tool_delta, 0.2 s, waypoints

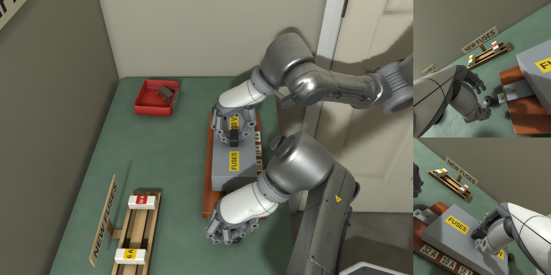R 38 618 622, 0 100 0, -100 0 4, 15, tips 16 35 134, 26 66 135, 7 65 135, -11 46 60. L 30 675 405, 0 100 0, 97 0 25, 43, tips 14 -21 134, 25 -80 136, 7 -81 135, -11 -44 71. Base. Camera 713, -3 71 71, 100 4 0

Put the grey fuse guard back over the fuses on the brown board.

R500500504500500500486t502520492i498490496m499489496r500499501 L500500500500500500501t500500500i500499500m500500500r500500500 B500500500
